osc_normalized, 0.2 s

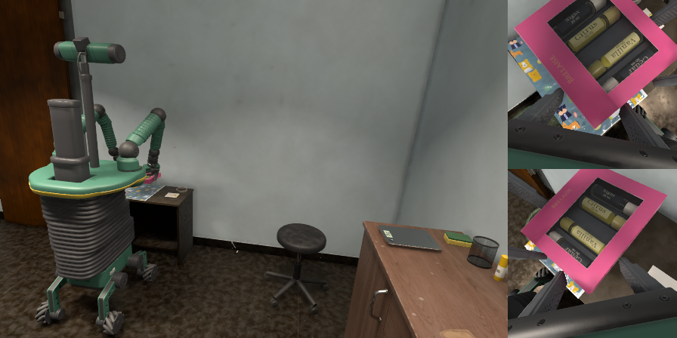R 493 -93 662, 26 32 -91, 78 -62 1, 89. L 494 41 638, 26 -33 -91, -78 -62 0, 94. Base. Camera -1485 -1092 1453, 95 11 -30, 13 -99 6

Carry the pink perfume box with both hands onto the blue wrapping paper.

[-0.002, -0.001, -0.108, 0.000, 0.000, 0.000, -0.59, 0.002, -0.001, -0.108, 0.000, 0.000, 0.000, -0.68, 0.000, 0.000, 0.000]
